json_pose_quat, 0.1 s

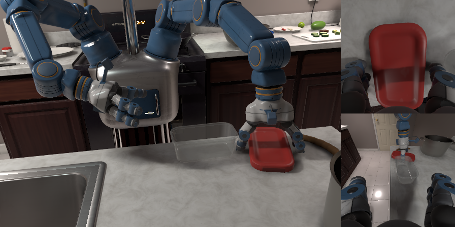R 596 22 134, 11 93 -34, 99 -12 0, 115, tips 0 -72 116, 16 71 117, -15 71 118. L 677 340 27, 16 3 -99, -26 -96 -7, 113, tips 0 69 116, 15 -67 117, -15 -67 117. Camera 1258 62 410, -90 6 -43, 9 99 -6
{"right": {"position": [0.596, 0.022, 0.134], "rotation": [0.380, -0.614, -0.543, -0.429], "gripper": 0.115, "thumb": [0.000, -0.072, 0.116], "index": [0.016, 0.071, 0.117], "middle": [-0.015, 0.071, 0.118]}, "left": {"position": [0.677, 0.340, 0.027], "rotation": [0.024, -0.988, 0.135, -0.077], "gripper": 0.113, "thumb": [0.000, 0.069, 0.116], "index": [0.015, -0.067, 0.117], "middle": [-0.015, -0.067, 0.117]}}

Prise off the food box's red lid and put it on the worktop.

{"right": {"index": [0.016, 0.071, 0.118]}, "left": {"position": [0.677, 0.340, 0.038], "gripper": 0.115, "thumb": [0.000, 0.071, 0.116], "index": [0.015, -0.070, 0.117], "middle": [-0.015, -0.070, 0.117]}}
